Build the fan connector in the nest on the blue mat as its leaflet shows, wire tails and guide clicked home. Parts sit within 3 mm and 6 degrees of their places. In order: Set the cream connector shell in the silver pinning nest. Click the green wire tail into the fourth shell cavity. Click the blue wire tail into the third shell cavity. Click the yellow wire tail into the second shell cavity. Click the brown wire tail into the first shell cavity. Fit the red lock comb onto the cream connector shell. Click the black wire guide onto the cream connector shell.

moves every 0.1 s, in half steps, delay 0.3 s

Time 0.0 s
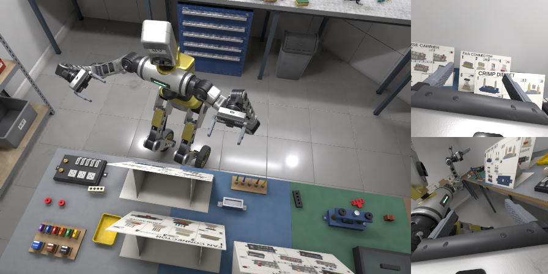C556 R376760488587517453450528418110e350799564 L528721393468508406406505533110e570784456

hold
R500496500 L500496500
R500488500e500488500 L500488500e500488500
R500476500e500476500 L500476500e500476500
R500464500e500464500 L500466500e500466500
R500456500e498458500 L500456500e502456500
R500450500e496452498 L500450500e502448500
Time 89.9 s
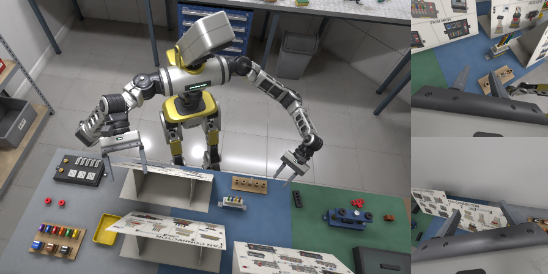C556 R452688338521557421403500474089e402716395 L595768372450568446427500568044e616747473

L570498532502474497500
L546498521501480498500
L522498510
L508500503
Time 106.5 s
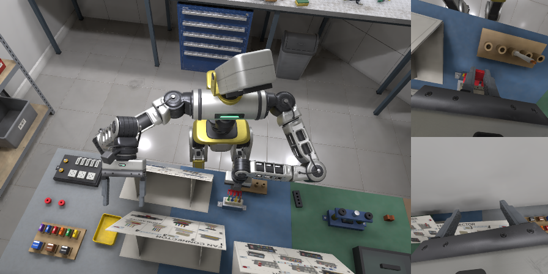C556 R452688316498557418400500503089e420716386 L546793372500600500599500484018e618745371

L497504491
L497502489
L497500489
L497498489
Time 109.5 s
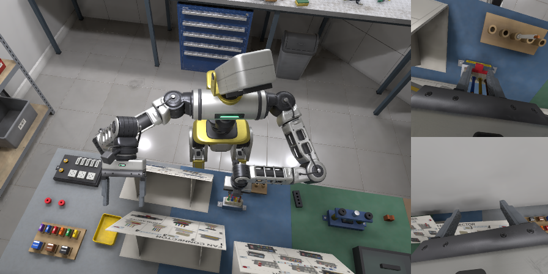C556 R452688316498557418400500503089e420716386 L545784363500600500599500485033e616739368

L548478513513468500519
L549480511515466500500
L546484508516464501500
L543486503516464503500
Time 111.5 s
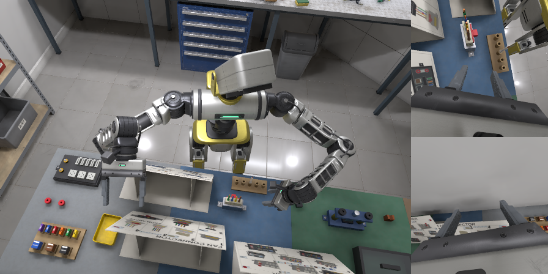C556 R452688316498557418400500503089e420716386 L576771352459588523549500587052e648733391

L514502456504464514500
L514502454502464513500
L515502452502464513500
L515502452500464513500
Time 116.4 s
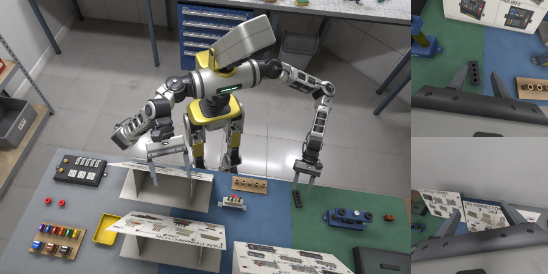C556 R485688334521557421403500475089e435716392 L621790369483568429403499523052e654742476

L504514498501478498500
L503506499
L501502498500496500500
hold
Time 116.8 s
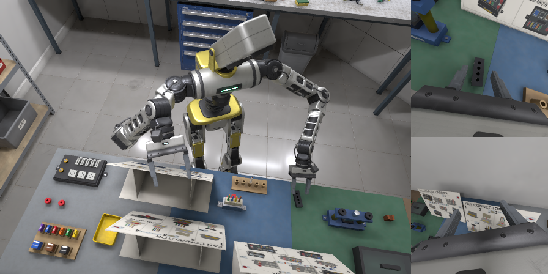C556 R485688334521557421403500474089e435716392 L623797368501569428400500499052e649750473

L500500500
L500502500
L498510496
L494522491500502500500
L494534484
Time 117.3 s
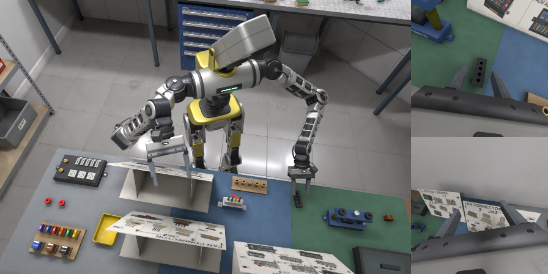C556 R485688334521557421403500474089e435716392 L623798368503569428400500495052e649751473

L499538480
L499530483
L499516490
L502506497
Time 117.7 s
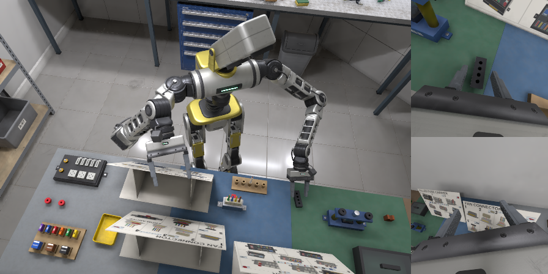C556 R485688334521557421403500475089e435716392 L622803365503569428400500496052e647754470

L500502500
hold
L500500500502500501460
L500500500500500500460
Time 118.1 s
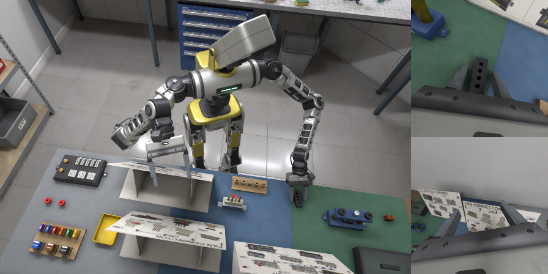C556 R485688334521557421403500475089e435716392 L622806363503569428400500496052e646755469

L500500500500500500460
L500500500500500500490
L500500500500500500490
L500500500500500500490
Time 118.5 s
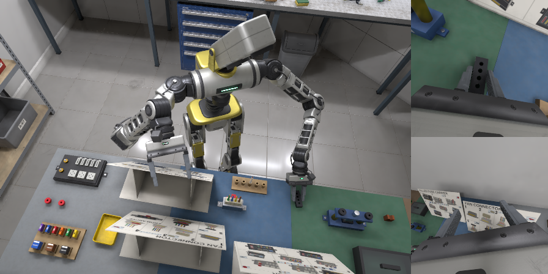C556 R485688334521557421403500474089e435716392 L622806363503569428400500496028e646755469

hold
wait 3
L500480500e508486498
L498460499500502500500
L491458496500512500500
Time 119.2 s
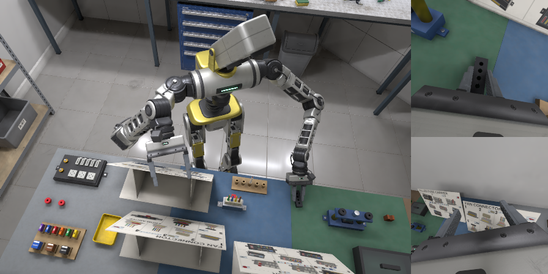C556 R485688334521557421403500475089e435716392 L622806363503570428400500496028e646755469

L477468495500524500500
L462470492500532500500
L454468489500536500500
L448468487500538500500
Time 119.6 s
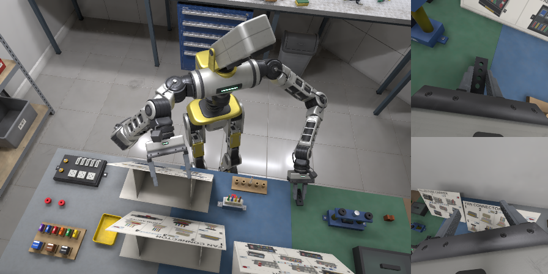C556 R485688334521557421403500474089e435716392 L620798363496570428400500505028e648750468

L446468488499540502500
L445468490499540502500
L449470490500540500500
L449472490500540500500
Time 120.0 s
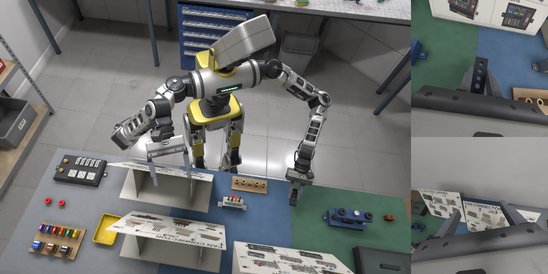C556 R485688334521557421403500475089e435716392 L611793361480570431404500528028e649747465

L451472491500540500500
L450472493500540500500
L452472492498538499500
L452472492497538501500
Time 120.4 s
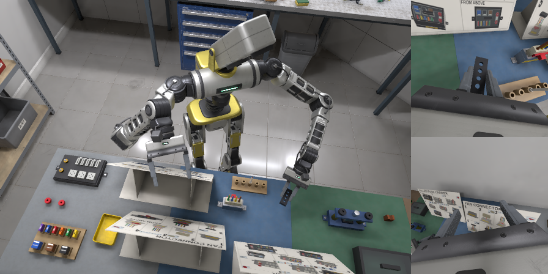C556 R485688334521557421403500475089e435716392 L600786358460569440416500555028e648744459

L454472493499540502500
L454474493500540500500
L454474493500538500500
L454472493500538500500
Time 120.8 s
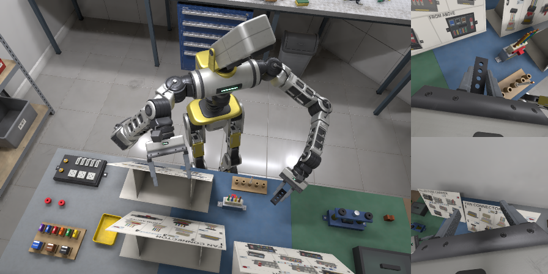C556 R485688334521557421403500475089e435716392 L588780357443569455438500578028e644743449

L454472493500540500500
L453472495500540500500
L453472495500538500500
L454472493498538499500
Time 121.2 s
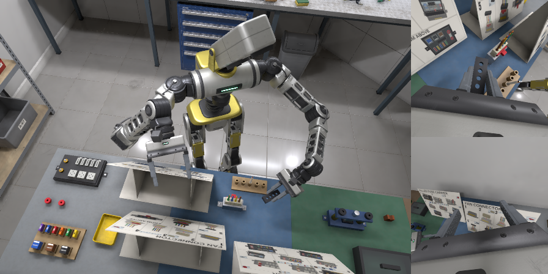C556 R485688334521557421403500475089e435716392 L580775355434569471459500591028e639742442

L454472493498538499500
L454472493501538498500
L458474494501536498500
L469482496500530500500
